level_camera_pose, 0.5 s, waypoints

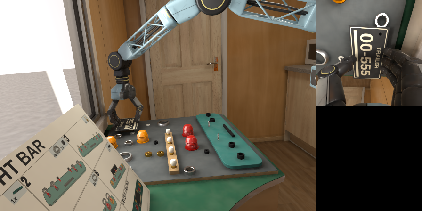R -179 323 999, -1 100 0, -100 -2 -2, 72, tips 0 -49 176, 30 46 178, 0 46 178, -30 46 178. Base. Camera 381, -2 26 97, 100 9 0
R455581500499600500400498498072t500500500i500500500m500500500r500500500 B500500500

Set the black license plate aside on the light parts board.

R467574500499600500400499498057t500505499i500497500m500497500r500498500
